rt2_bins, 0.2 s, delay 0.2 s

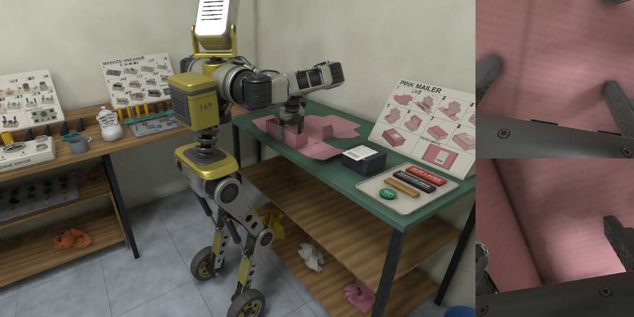R 415 -8 34, -1 1 -100, 99 -12 -1, 97. L 501 67 16, -2 -17 -99, -99 11 0, 110. Base. Camera -533 -935 642, 49 72 -48, 81 -59 -6

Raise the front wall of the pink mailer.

0 128 128 120 128 128 128 32 128 128 128 128 128 128 0 128 128 128
